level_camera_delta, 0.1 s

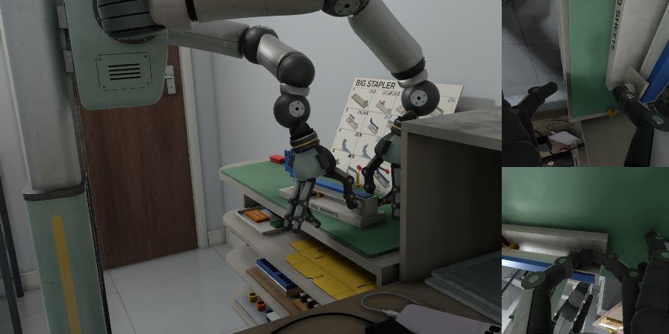R 254 362 1064, -39 92 4, 52 26 -81, 12, tips 0 -15 144, 23 80 144, 0 14 146, -23 81 145. L 152 373 1012, 33 94 -12, 88 -26 41, 73, tips 0 46 145, 23 -102 129, 0 -45 146, -23 -102 129. Base. Camera 1203, -2 25 97, 100 6 0

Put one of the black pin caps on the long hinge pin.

R500500500500500500488t500506498i500499500m500492498r500500500 L500500500500500500501t500501500i500500500m500500500r500500500 B500500500
